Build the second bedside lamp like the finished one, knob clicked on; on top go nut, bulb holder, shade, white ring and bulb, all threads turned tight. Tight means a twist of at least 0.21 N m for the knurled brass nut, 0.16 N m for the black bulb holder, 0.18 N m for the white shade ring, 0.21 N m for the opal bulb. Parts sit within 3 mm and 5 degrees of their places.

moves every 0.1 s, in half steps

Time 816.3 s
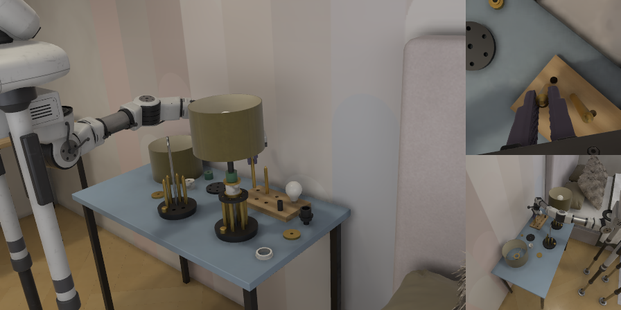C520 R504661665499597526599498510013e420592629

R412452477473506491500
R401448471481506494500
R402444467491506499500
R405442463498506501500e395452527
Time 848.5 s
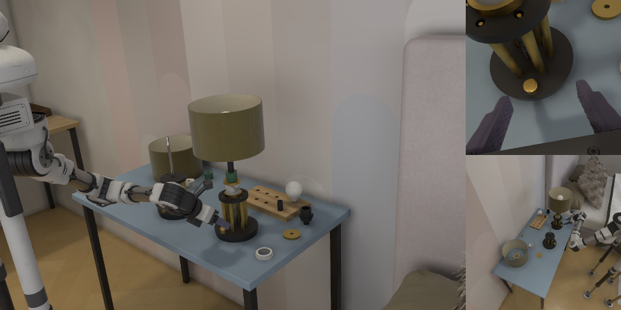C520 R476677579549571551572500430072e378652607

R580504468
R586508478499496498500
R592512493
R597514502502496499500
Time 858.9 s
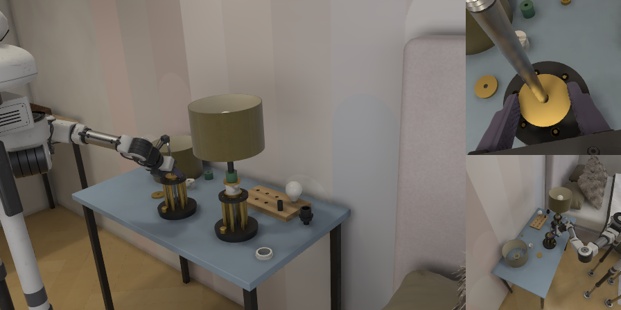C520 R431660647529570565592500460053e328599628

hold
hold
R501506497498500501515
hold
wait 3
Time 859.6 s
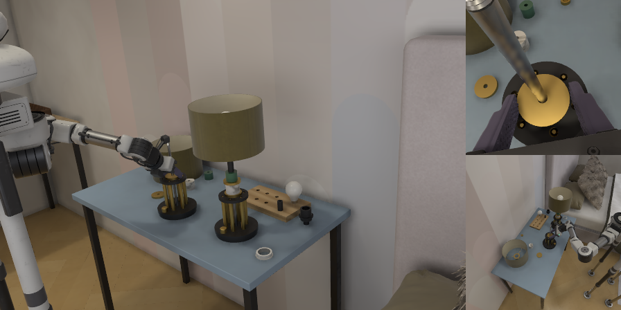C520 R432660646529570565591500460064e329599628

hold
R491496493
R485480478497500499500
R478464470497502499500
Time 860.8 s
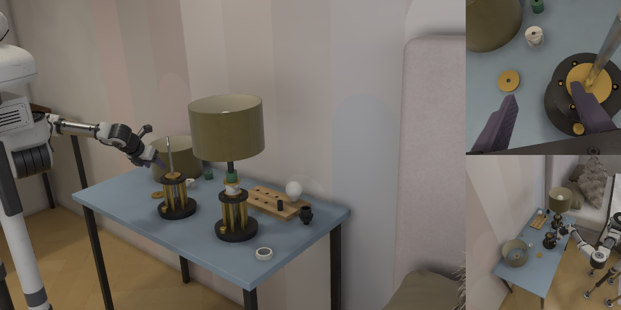C520 R416652653533575557587498451060e308589619

R496532574493510505500
R514536572493510505500
R531544572493510505500
R548550572494512507500
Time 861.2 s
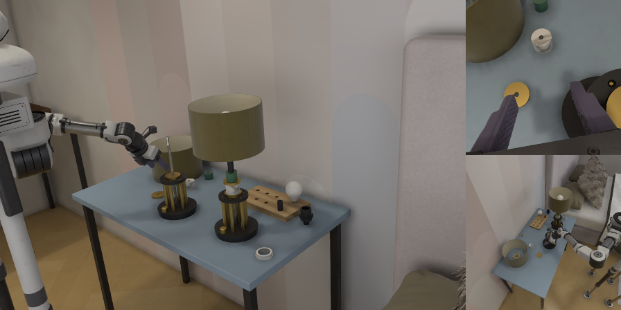C520 R418659667535579551584498445060e312590621

R561556571492512507500
R565558570492512507500
R563558570494510507500
R558560574
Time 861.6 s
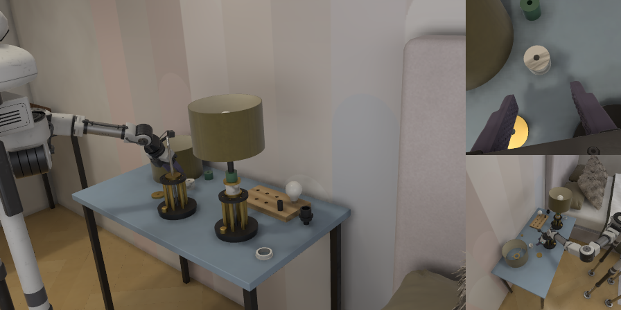C520 R430671682534583543579499439060e328595628

R552562576
R543558567500500500500
R527546550
R515530529
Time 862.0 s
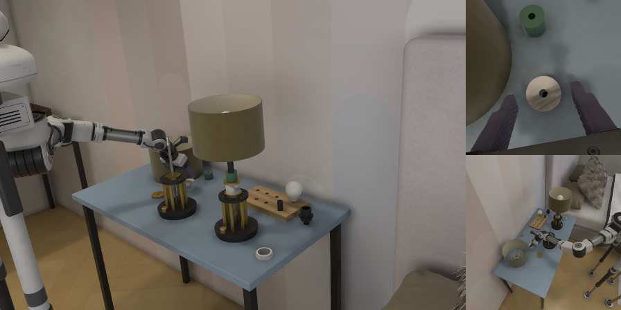C520 R439682695534584542578499438060e343604631

R507514512
R503504503
hold
hold
hold
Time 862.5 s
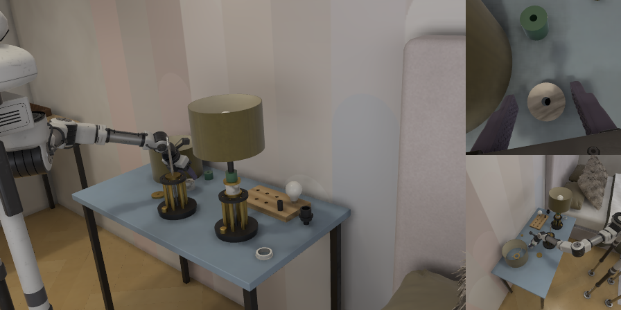C520 R440684697534584543578499438060e344605631

R499518498
R499536498501502502500
R499542498
R500532500
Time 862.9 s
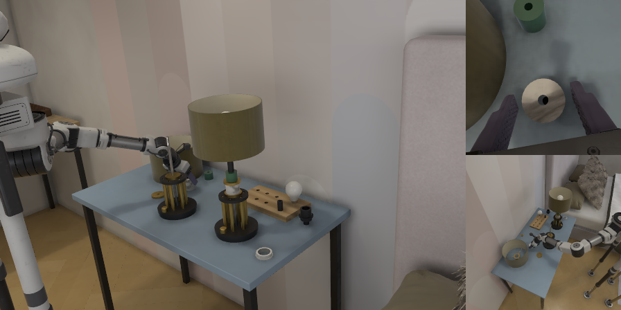C520 R439690697534584543578500437060e345608630

hold
R500506500
R500500500
R500500500500500500460
R500500500500500500460
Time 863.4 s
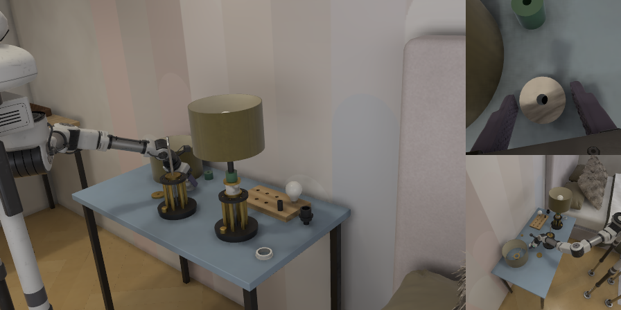C520 R439692697534584543578500437060e346610630

R500500500500500500460
R500500500500500500460
R500500500500500500490
R500500500500500500490
R500500500500500500490
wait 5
R495484498499500498500
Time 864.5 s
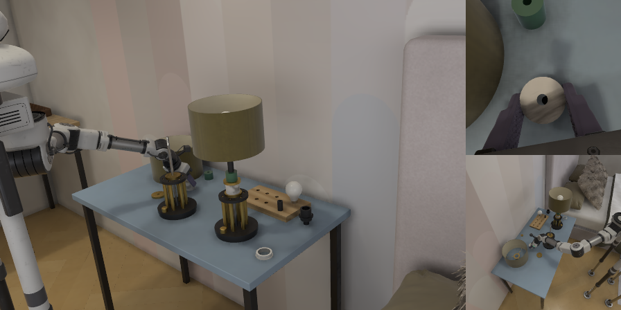C520 R439692697534584543578500437044e346610630

R487466494499500496500
R469444486499500492500
R454434475500500489500e423458493
R444426464500498487500e409456485
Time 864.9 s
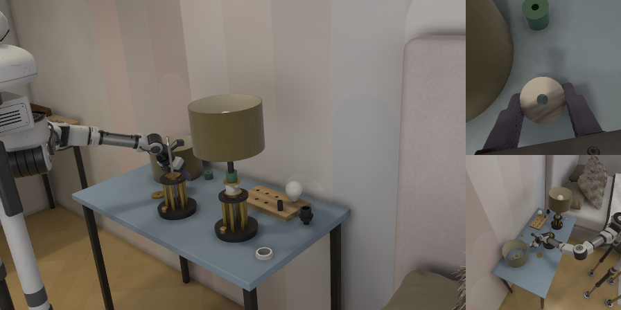C520 R434682694538582543578497437044e336605630

R444426453498500488500e406456478
R451424444500500487500
R459426436500500487500
R469426428498500490500
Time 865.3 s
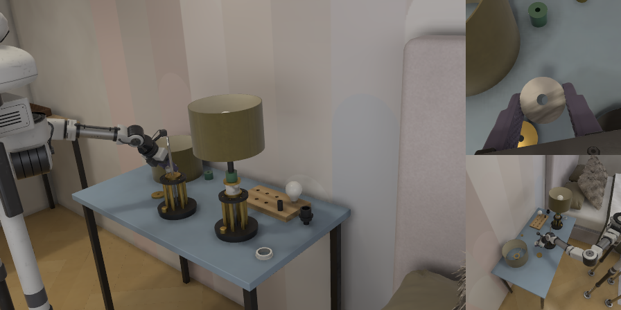C520 R424667683545579543578490438044e318597624

R473426423498500494500
R478426419499500496500
R484424418
R489424421
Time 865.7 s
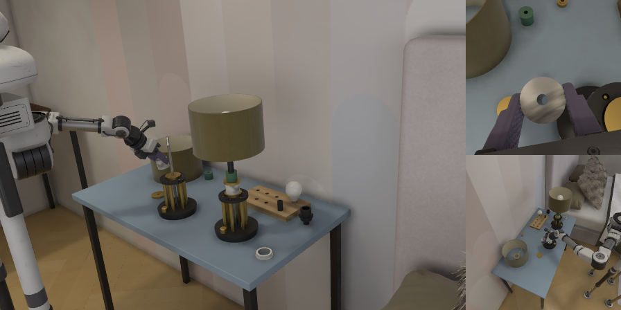C520 R419652668547577542577487438044e306589618

R494422423
R498420426
R504416430
R509410439
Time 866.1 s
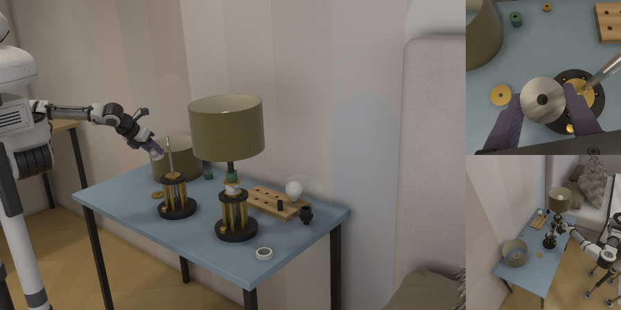C520 R419636653547577542577487438044e302579614

R516406445501500502500
R517410455500500513500
R518418463501500521500e543446512
R516436475502500523500e549464518
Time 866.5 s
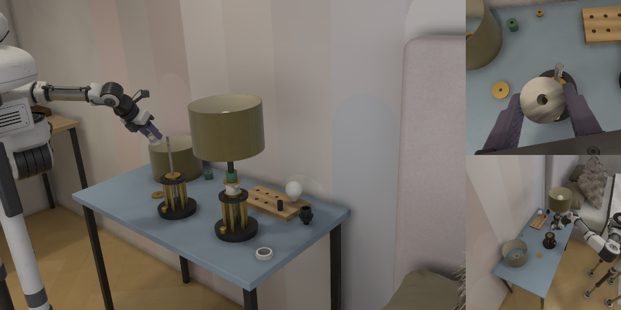C520 R422618643541580543578493438044e307566613

R513458484501500519500e544484520
R508480493500500513500e526492514
Re511498507
hold
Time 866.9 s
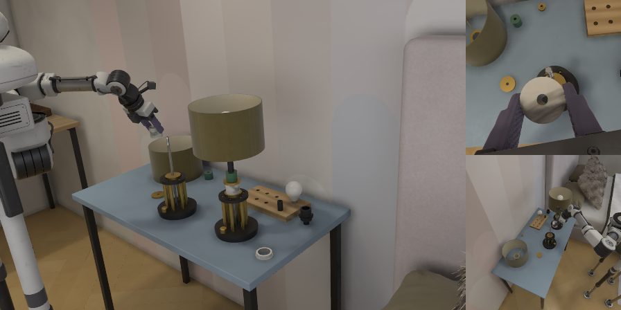C520 R424613641534584543578500438044e313564616

hold
hold
hold
R518502514
R537504529
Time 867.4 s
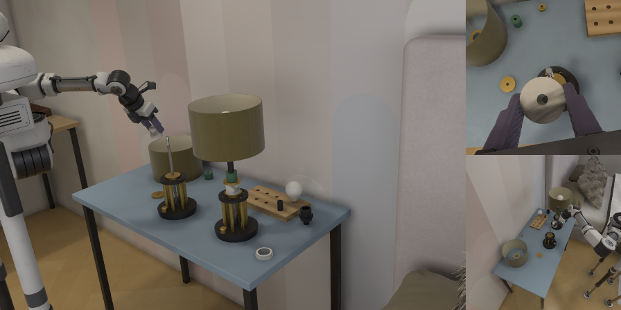C520 R424613641534584543578500438044e314564617

R542508533
R536510527
R520516514
R508520505e508506505
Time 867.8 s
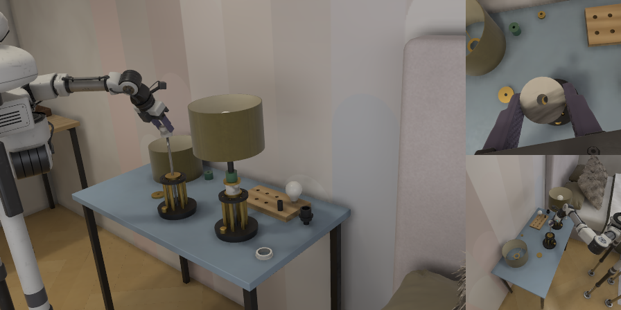C520 R432616647533584543578500438044e322566621

Re500502500
hold
hold
hold
hold
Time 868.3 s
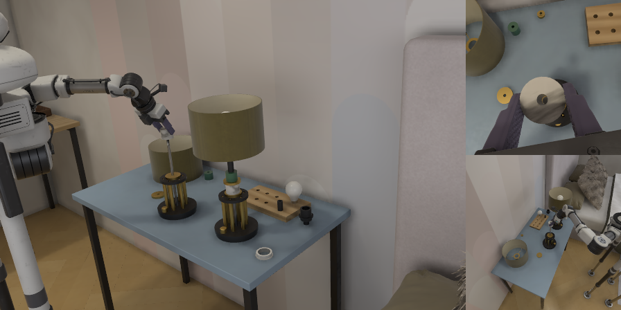C520 R432617647534584543578500438044e322566621

R500530500
R500560500
R500586500e499538513
R500592500e503540514
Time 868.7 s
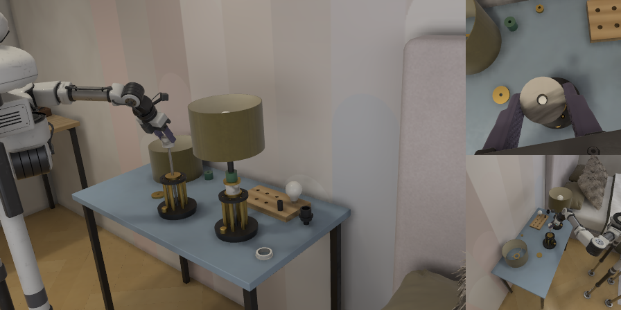C520 R432627647534584543578500438044e322571623

R499598498e508546514
R499598498e503554514
R500584500500502500490e506546511
R500566500500502500490
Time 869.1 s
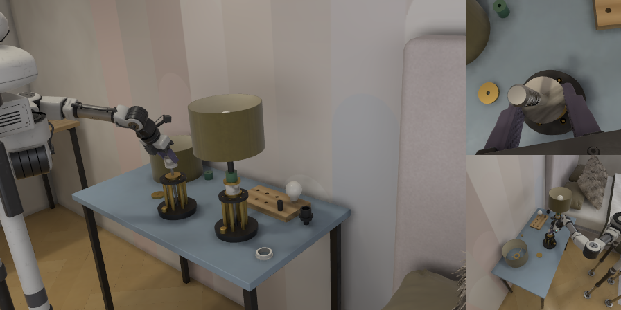C520 R432647647534584543578500438042e323581625

R500548500500500500490
R500536500
R500518500
hold
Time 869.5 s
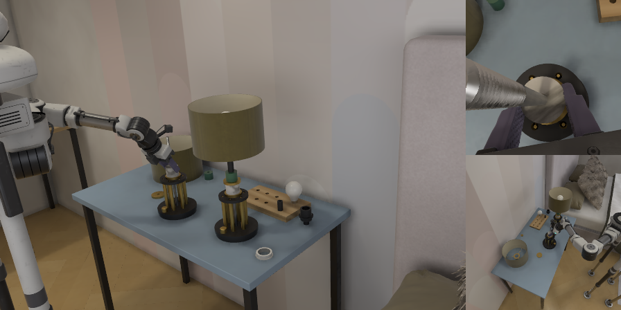C520 R432654647534584543578500438042e324585626

R500504500
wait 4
R500506500498500501514
hold
hold
hold
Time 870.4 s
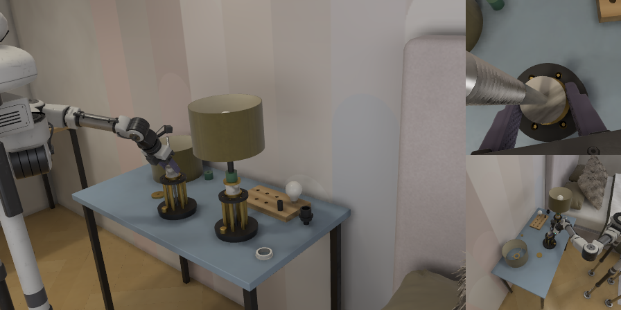C520 R432655647534584543578500438056e324586626

R500500500
hold
R494488496
R486472486
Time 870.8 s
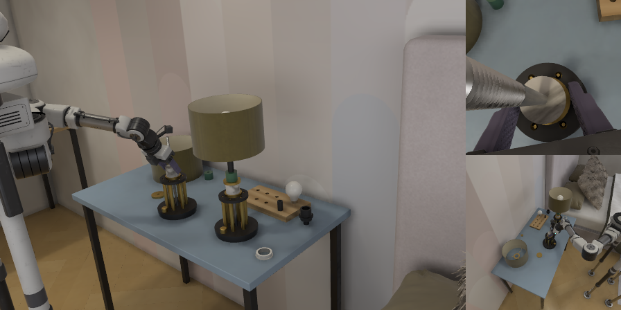C520 R432654647534584543578500438056e324586626

R473464485
R460466491501496497500
R447480507503492497516
R435494520504492494500
